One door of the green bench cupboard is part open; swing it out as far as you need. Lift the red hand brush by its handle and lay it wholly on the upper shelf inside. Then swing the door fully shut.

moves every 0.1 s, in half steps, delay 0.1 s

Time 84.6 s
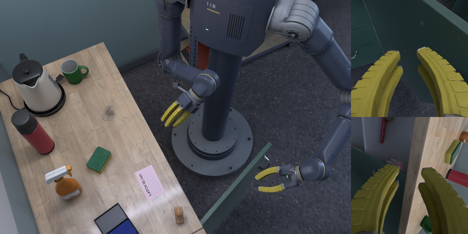C562 R489833421435563457446422468036e490842509 L583864366416554494483483597025e679807437

L457498545500504500500
L457500545500508500500
L451502549500512500500
R500500500 L446500552500514500500
L436500556498516501500e477522501
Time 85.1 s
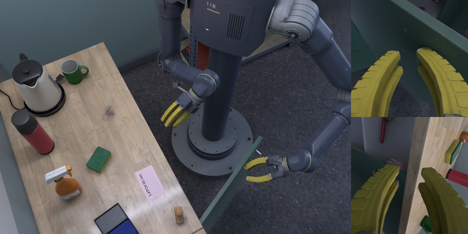C562 R489833421435563457446422468036e490842509 L573864376416554498487484598025e678809440

L426500558498516501500
L416500557500514500500
L411500554500514500500
L406500550500514500500
L404500543500512500500e436540487
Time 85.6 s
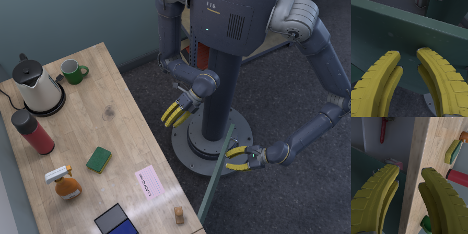C562 R490833421435562457446422468036e490842509 L551864392416554509501485599025e669816438

L401500538500510500500
L398500531498510501500
L398500523498510501500
L397500517500510500500
L399500511500508500500
